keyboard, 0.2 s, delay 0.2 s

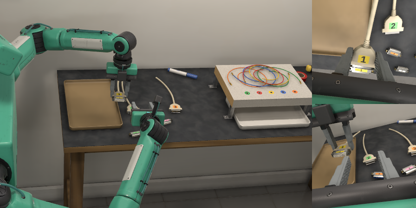R 75 1120 1500, -19 21 96, 98 5 18, 52. L -12 1148 1596, -2 99 -13, 100 3 9, 41. Camera 2055, 7 59 80, 99 -11 0

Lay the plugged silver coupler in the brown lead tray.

L> a38 f18 s12 i3 e3 l1 x10
